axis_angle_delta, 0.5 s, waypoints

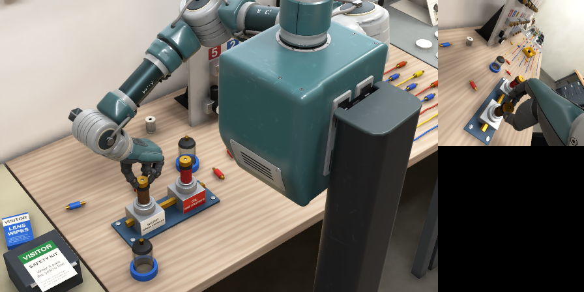R 422 39 140, 0 0 -100, -4 -100 0, 17, tips 14 30 124, 24 61 126, 6 62 125, -10 43 56, -22 42 51. Base. Camera -480 708 1136, 55 -55 -63, -71 -71 1

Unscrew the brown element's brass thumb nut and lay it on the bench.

position: -0.1 -0.1 -0.1; rotation: 0.00 0.00 1.00 60.8; gripper: 0.1; thumb: 0.2 2.2 -0.8; index: -0.3 -1.2 -0.4; middle: 0.0 -1.0 -0.4; ring: 0.0 0.0 0.0; little: 0.1 -0.1 0.0
base: 0.0 0.0 0.0
